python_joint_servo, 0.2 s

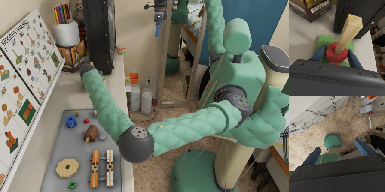R joints -12 132 47 124 -41 87 -125, 493 -227 1238, 0 0 -100, 0 -100 0, 110. L joints 105 46 -100 103 122 -40 -28, 824 50 1028, 22 -76 -62, -96 -28 0, 67. Torso joints 525. Base. Camera 404 1045 1714, 9 -79 -61, -99 -15 5
right.servo_j([-0.213, 2.312, 0.818, 2.158, -0.710, 1.520, -2.180])
right.gripper.move(0.110)
left.servo_j([1.830, 0.795, -1.749, 1.798, 2.125, -0.691, -0.490])
left.gripper.move(0.067)
torso.move(0.525)
base.move(0.000, 0.000, 0.000)

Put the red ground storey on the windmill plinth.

left.servo_j([1.829, 0.795, -1.747, 1.796, 2.127, -0.694, -0.491])
